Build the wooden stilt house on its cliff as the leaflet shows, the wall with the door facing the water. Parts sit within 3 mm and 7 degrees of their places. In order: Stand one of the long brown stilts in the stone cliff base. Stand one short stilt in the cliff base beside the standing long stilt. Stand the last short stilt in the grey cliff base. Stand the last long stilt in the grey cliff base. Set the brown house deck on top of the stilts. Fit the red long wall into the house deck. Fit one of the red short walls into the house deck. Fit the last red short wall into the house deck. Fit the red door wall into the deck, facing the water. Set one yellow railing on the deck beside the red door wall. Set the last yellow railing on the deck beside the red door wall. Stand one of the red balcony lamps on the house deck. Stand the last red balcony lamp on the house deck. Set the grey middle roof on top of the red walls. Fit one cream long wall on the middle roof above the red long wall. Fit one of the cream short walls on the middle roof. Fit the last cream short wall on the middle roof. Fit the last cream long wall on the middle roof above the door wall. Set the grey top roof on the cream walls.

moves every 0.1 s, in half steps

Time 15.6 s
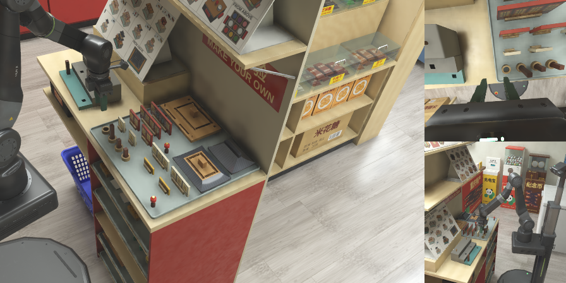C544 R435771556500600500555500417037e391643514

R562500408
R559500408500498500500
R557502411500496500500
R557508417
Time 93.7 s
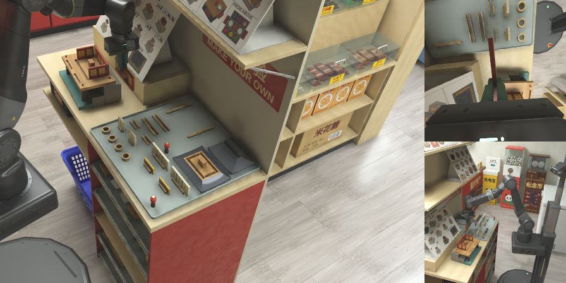C544 R446749589500600500416500445007e395648524

R414474547500502500500
R414472550500504500500
R415472551
R417474549
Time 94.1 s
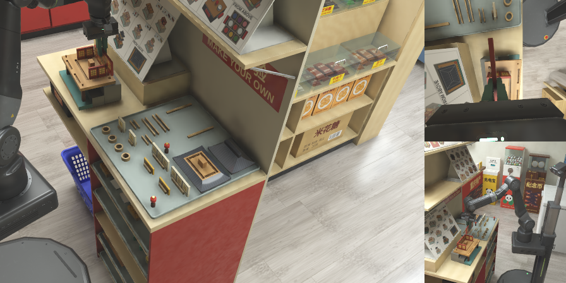C544 R427744600501600500415501447007e386647526

R415478551502502501500
R417484549
R425512543500502500500
R439546537
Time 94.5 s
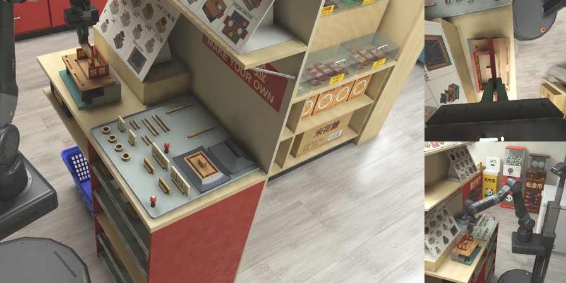C544 R409742611501600500414501448007e380648531

R463570524502502501500
R486578507502504501500
R498564496
R501542496
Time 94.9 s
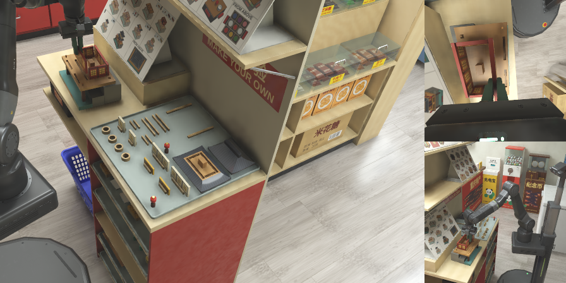C544 R404758615500600500413500450007e379653538

R500520497
hold
hold
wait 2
R501498496
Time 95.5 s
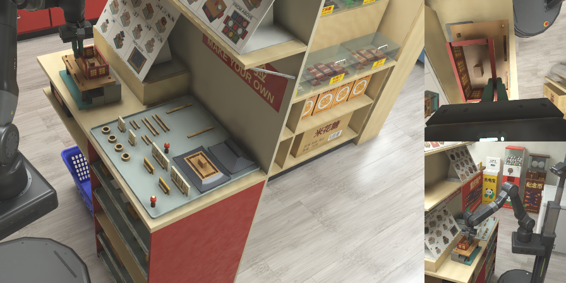C544 R404761615500600500413500450007e379654539

R502498494
hold
hold
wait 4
R500504497
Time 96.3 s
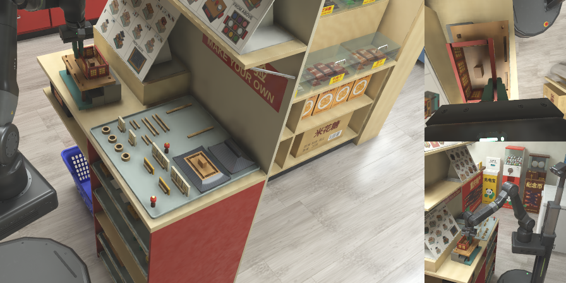C544 R404761614500600500413500450007e379654539

R501512498
R501514498
R500510497
R500510494
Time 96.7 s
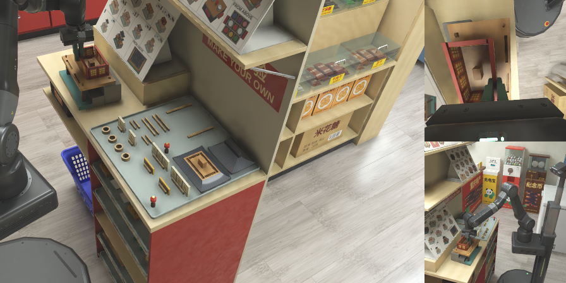C544 R404764615500600500413500450007e379655541

R501512496
hold
R500500497
hold
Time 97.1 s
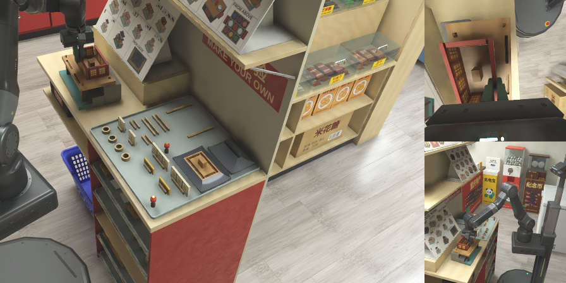C544 R404765614500600500413500450007e379655541

hold
hold
R500500497500500500510
R500500497500500500509
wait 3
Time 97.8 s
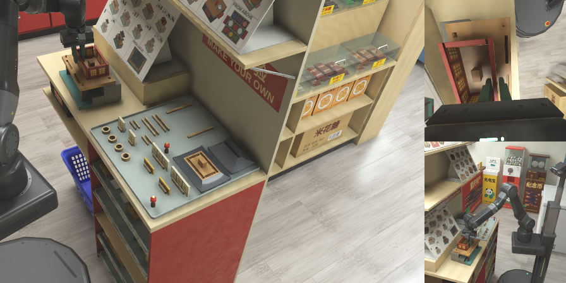C544 R404766614500600500413500450016e379655542

hold
R500490497
R500474497
R504456493500500500514
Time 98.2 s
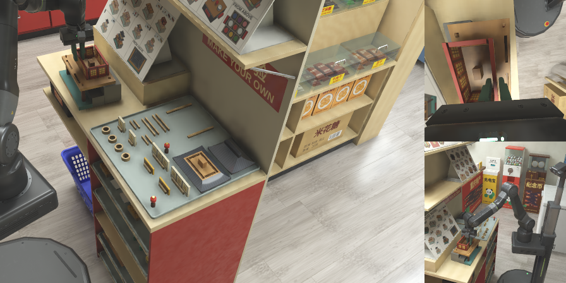C544 R404762614500600500413500450016e379654541

R513438479500498500500
R527442460
R545472436
R558502418500498500500
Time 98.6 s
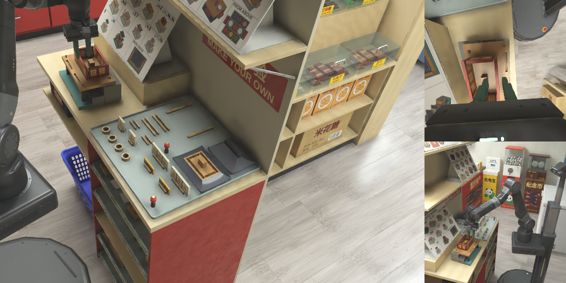C544 R412754604500600500414500449030e381649531

R562514414
R562516414500498500500
R562516414500498500500
R562516414500498500500
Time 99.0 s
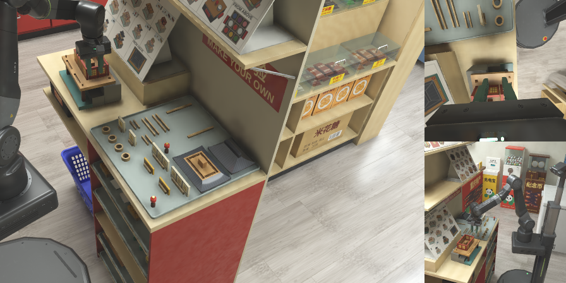C544 R426757585500600501415500448030e386645522

R562516414498498499500
R562516414498498499500
R561518415500498500500
R560516414500498500500
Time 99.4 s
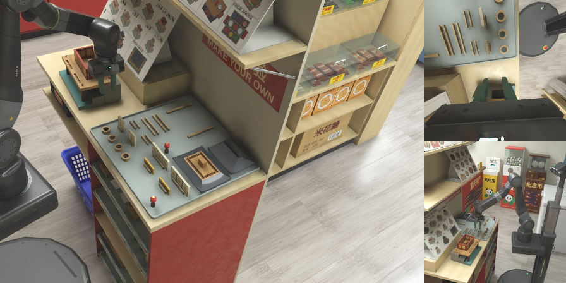C544 R440762566500600501416500446030e391643515

R561516412498498499500
R562516414498498499500
R561516415498498499500
R561516415498498499500
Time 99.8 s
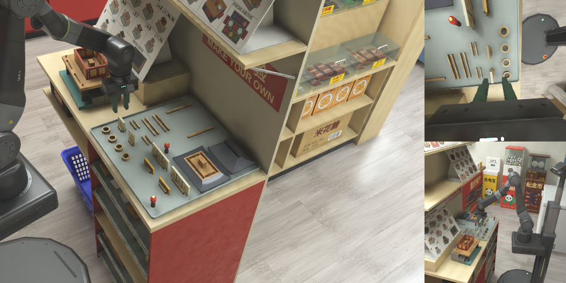C544 R454765547500600500417500445030e397643510

R561516415500498500500
R563516417500498500500
R563516417498498499500
R561516415498498499500
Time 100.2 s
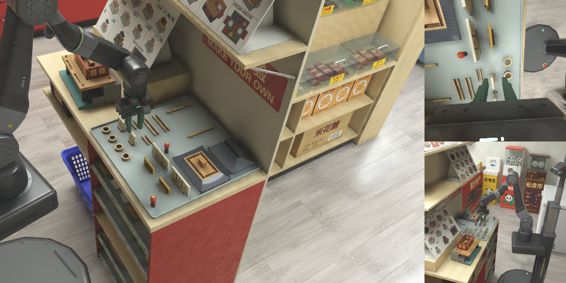C544 R468769529499600500417500444030e406644506

R561516415498498499500
R558522418498498499500
R549536432498498499500
R536546449500498497500
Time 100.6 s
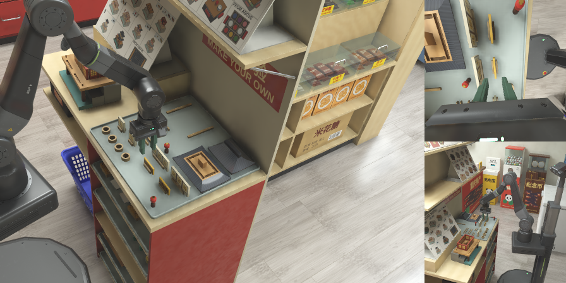C544 R480776512500600500418500442030e417648502

R517544475
R502534491
R498516499
R497502500500500500500
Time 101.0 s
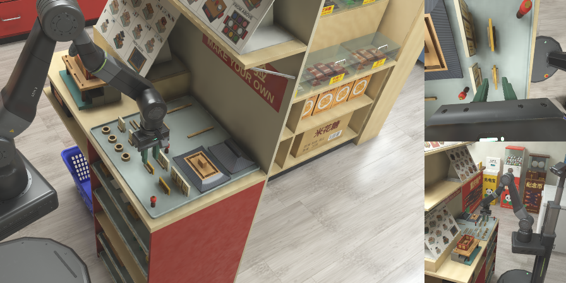C544 R481782510500600500419500442030e424651502

hold
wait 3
R497498503
hold
hold
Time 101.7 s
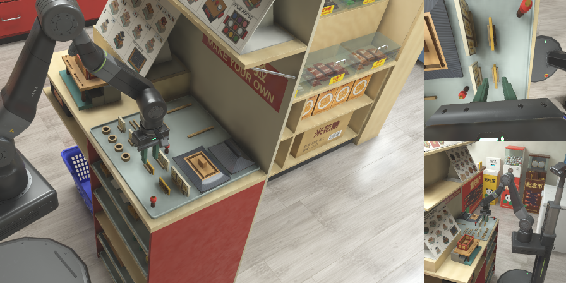C544 R481782511500600500419500442030e423651503

R497500500
hold
hold
R497512500
R497526500
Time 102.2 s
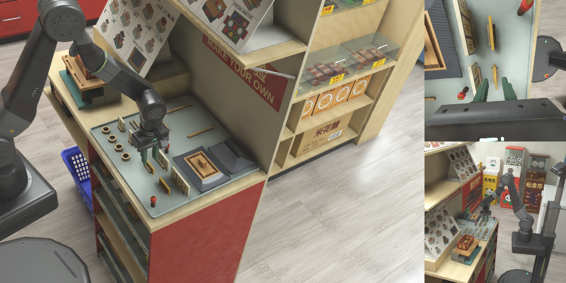C544 R481784511500600500419500442030e424652503

R497534500
R497536500
R496524499
hold
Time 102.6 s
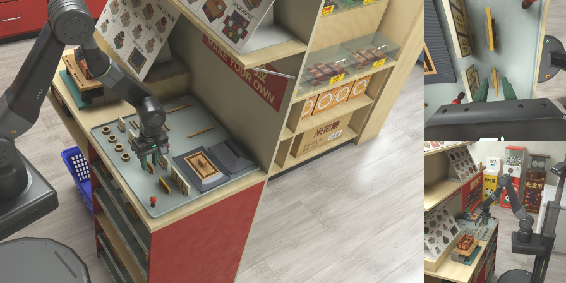C544 R481790511500600500419500442030e429655505

hold
R497498500500500500470
hold
hold
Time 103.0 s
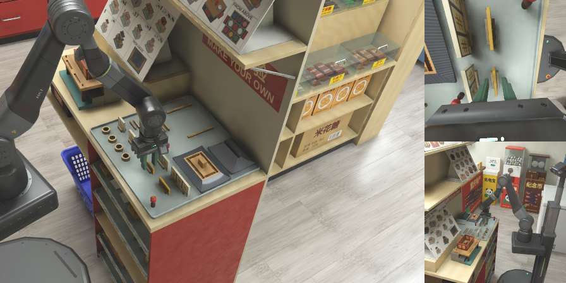C544 R481790511500600500419500442018e429655505

hold
hold
hold
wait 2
R498482499
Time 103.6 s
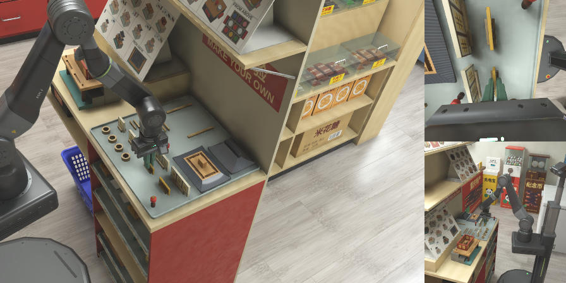C544 R481790511500600500419500442005e429655505

R496464502
R484444515500502500500
R470436535
R453446554
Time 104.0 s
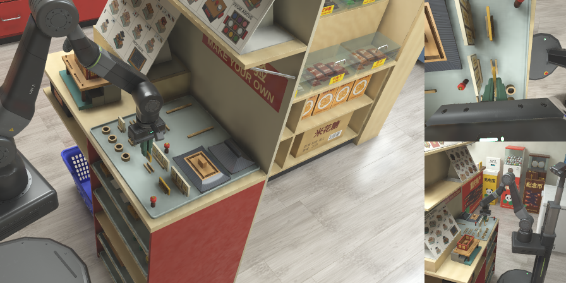C544 R476778516500600500418500443005e420649504

R439464569500502500500
R436470576
R436472576
R436472576502502501500
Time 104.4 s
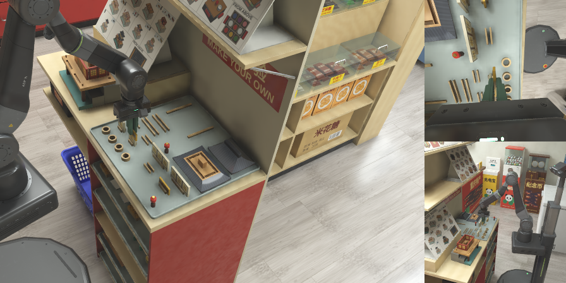C544 R462772533500600499417500444005e407645507

R436472576
R436470576
R436472576500502500500
R436472576
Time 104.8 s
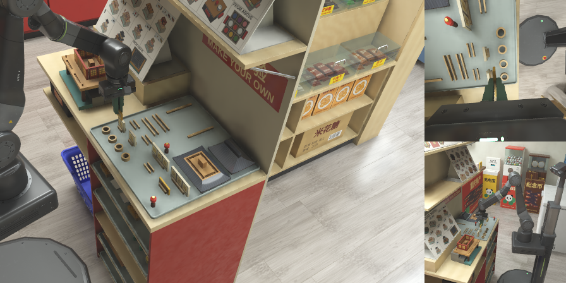C544 R448765550500600499417500445005e397642509

R436472576502502501500
R437470575
R437470575
R434472575502502501500
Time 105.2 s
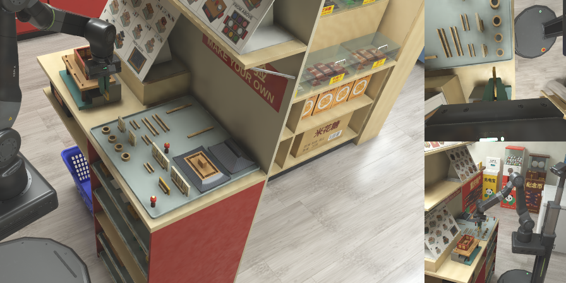C544 R434759567500600500416500446005e389642512

R436472576
R437472575
R437472575500502500500
R437472575
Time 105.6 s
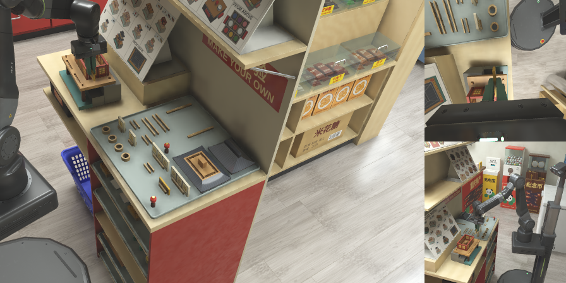C544 R420753585500600499415500447005e384643517

R437472575502502501500
R437472575
R437472575
R435474574
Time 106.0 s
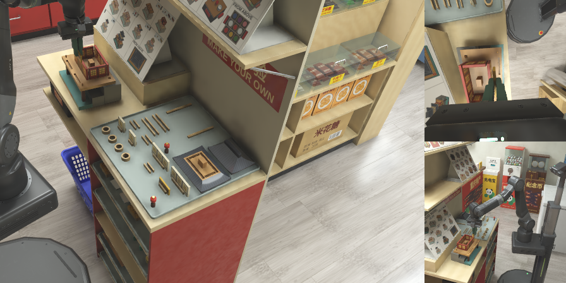C544 R406747602500600500415500448005e379645524

R437480572500502500500
R445510566
R453544557502502501500
R471570533
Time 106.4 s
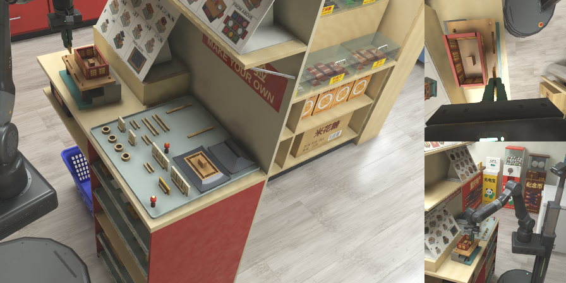C544 R394752616500600499414500449005e375650535

R491580511503502500500
R500564500
R500542497
R498520496500500500500
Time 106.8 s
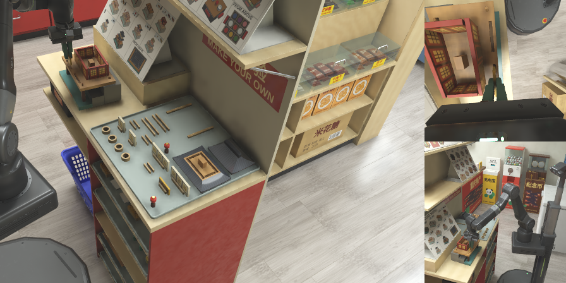C544 R394765617500600500414500450005e374655541

hold
R501498496
hold
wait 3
R501498496
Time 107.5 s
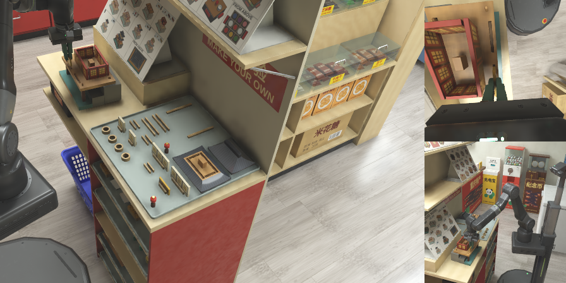C544 R394765617500600500414500450005e374655542

hold
hold
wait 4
R501506498
R501512498
